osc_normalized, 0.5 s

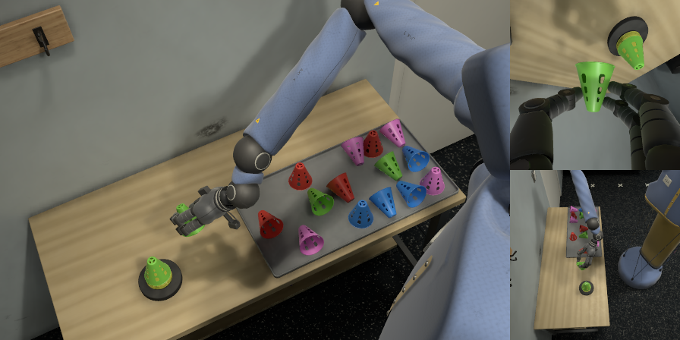R 795 -66 202, 67 16 -72, -4 98 18, 36, tips 0 -32 176, 15 30 178, -15 23 178. Base. Camera 56 487 1570, 39 -45 -80, -82 -57 -8

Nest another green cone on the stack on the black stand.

[0.072, 0.400, 0.013, -0.082, -0.473, 0.146, 0.72, 0.000, 0.000, 0.000, 0.000, 0.000, 0.000, 0.000, 0.000, 0.000, 0.000, 0.000, 0.000]
